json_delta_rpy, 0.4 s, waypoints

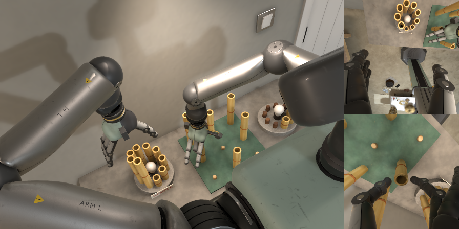R 520 31 961, -1 0 -100, -64 77 1, 38, tips 0 -30 144, 23 100 131, 0 26 146, -23 101 131. L 438 284 1293, 0 0 -100, 0 -100 0, 126, tips 0 76 145, 23 -74 147, 0 -74 147, -23 -74 147. Base. Camera -39 272 1953, 60 -17 -78, -44 -89 -15

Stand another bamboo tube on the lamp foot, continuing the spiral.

{"right": {"position": {"x": 0.7, "y": 0.3, "z": -9.2}, "rotation": {"roll": 0.1, "pitch": -0.1, "yaw": 0.0}, "grip": 0.26, "thumb": {"thumb_x": 0.0, "thumb_y": 3.5, "thumb_z": 0.5}, "index": {"index_x": 0.0, "index_y": 2.0, "index_z": -2.3}, "middle": {"middle_x": 0.0, "middle_y": -2.5, "middle_z": 0.8}, "ring": {"ring_x": 0.0, "ring_y": 1.5, "ring_z": -1.8}}, "left": {"position": {"x": 0.0, "y": -0.2, "z": 0.1}, "rotation": {"roll": 0.1, "pitch": 0.0, "yaw": 0.0}}}
